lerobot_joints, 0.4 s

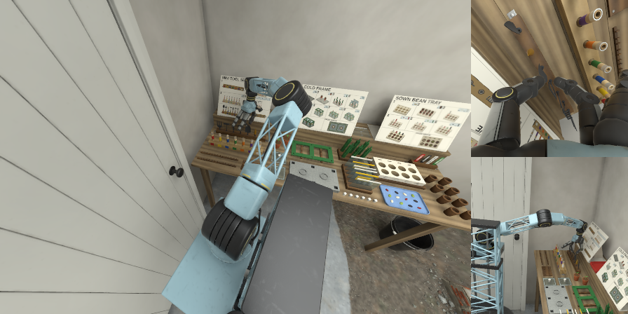R joints 97 64 54 68 -47 75 -116, 328 -771 158, -1 9 -100, 34 94 8, 16, tips 0 -21 176, 30 125 157, 0 18 178, -30 124 157. Torso joints 564. Base. Head -63 49. Camera -25 133 873, 30 -59 -75, -89 -45 0
{"j1.pos": 97.3, "j2.pos": 64.3, "j3.pos": 54.5, "j4.pos": 68.2, "j5.pos": -47.2, "j6.pos": 75.1, "j7.pos": -115.5, "grip.pos": 11, "thumb_x.pos": 0.0, "thumb_y.pos": -21.1, "thumb_z.pos": 175.6, "index_x.pos": 30.3, "index_y.pos": 124.8, "index_z.pos": 156.8, "middle_x.pos": 0.0, "middle_y.pos": 18.4, "middle_z.pos": 178.0, "ring_x.pos": -30.3, "ring_y.pos": 124.5, "ring_z.pos": 157.1, "t1.pos": 563.8, "forward.pos": 0.0, "left.pos": 0.0, "turn_left.pos": 0.0, "pan.pos": -63.0, "tilt.pos": 48.8}

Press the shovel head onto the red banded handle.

{"j1.pos": 96.8, "j2.pos": 68.3, "j3.pos": 58.1, "j4.pos": 63.3, "j5.pos": -51.1, "j6.pos": 78.8, "j7.pos": -143.5, "grip.pos": 11, "thumb_x.pos": 0.0, "thumb_y.pos": -21.5, "thumb_z.pos": 175.7, "index_x.pos": 30.3, "index_y.pos": 125.2, "index_z.pos": 157.0, "middle_x.pos": 0.0, "middle_y.pos": 18.7, "middle_z.pos": 178.1, "ring_x.pos": -30.3, "ring_y.pos": 124.8, "ring_z.pos": 156.8, "t1.pos": 564.6, "forward.pos": -0.1, "left.pos": 0.0, "turn_left.pos": 0.0, "pan.pos": -62.9, "tilt.pos": 48.8}
